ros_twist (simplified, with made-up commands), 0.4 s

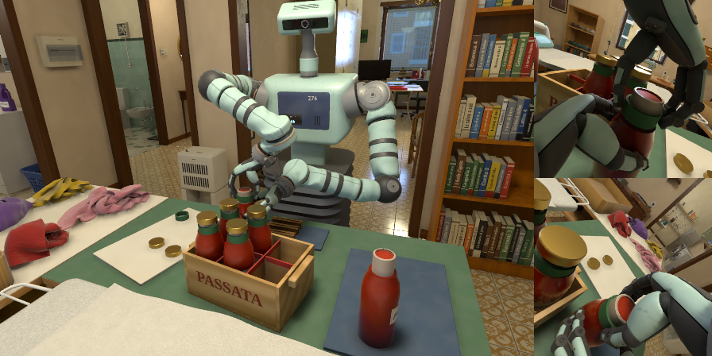R 485 -46 172, 0 0 -100, 5 -100 0, 44, tips 12 11 104, 18 68 105, 4 67 105. L 483 -44 127, 45 -79 -42, -87 -50 0, 58, tips 13 -5 105, 17 -74 106, 2 -77 105. Base. Camera 1214 334 534, -86 -37 -36, -38 92 -3

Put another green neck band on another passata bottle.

right_twist: {linear: {x: 0.006, y: -0.018, z: 0.114}, angular: {x: 0.00, y: 0.00, z: 0.13}}
right_gripper: {position: 0.054}
right_thumb: {thumb_x: 0.000, thumb_y: -0.011, thumb_z: 0.000}
right_index: {index_x: 0.000, index_y: 0.011, index_z: 0.000}
right_middle: {middle_x: 0.000, middle_y: 0.011, middle_z: 0.000}
left_twist: {linear: {x: 0.000, y: 0.000, z: 0.000}, angular: {x: 0.00, y: 0.00, z: 0.00}}
left_gripper: {position: 0.043}
left_thumb: {thumb_x: -0.003, thumb_y: 0.001, thumb_z: 0.001}
left_index: {index_x: 0.000, index_y: 0.000, index_z: 0.000}
left_middle: {middle_x: 0.000, middle_y: 0.000, middle_z: 0.000}
cmd_vel: {linear: {x: 0.000, y: 0.000}, angular: {z: 0.000}}
